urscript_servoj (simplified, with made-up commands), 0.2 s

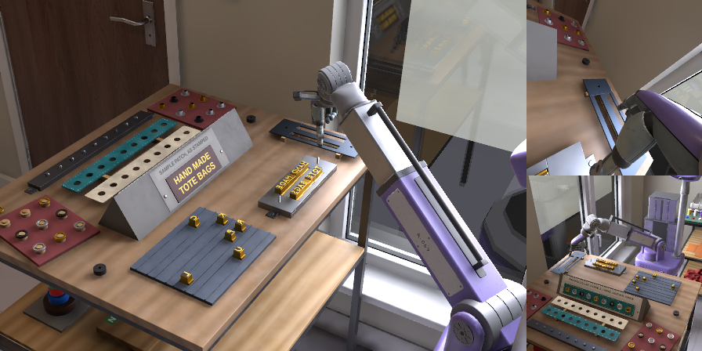R joints 23 122 162 -18 -91 28, 625 -288 77, -1 3 -100, 56 -82 -3, 65, tips 15 -10 122, 15 103 118, 6 36 87, -8 32 78, -18 32 70. Torso joints 289. Base. Camera -86 1203 1021, 42 -72 -55, -86 -51 1
servoj([0.3999, 2.1319, 0.162, -0.3060, -1.5894, 0.4845])
rq_move(77)
set_thumb([0.015, -0.010, 0.122])
set_index([0.015, 0.103, 0.118])
set_middle([0.006, 0.036, 0.087])
set_ring([-0.008, 0.032, 0.078])
set_little([-0.018, 0.032, 0.070])
set_torso([0.289])
set_base([0.000, 0.000, 0.0000])

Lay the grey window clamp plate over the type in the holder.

servoj([0.3881, 2.1132, 0.183, -0.3951, -1.6354, 0.6276])
set_index([0.015, 0.104, 0.119])
set_middle([0.006, 0.036, 0.086])
set_ring([-0.008, 0.031, 0.078])
set_little([-0.018, 0.033, 0.070])
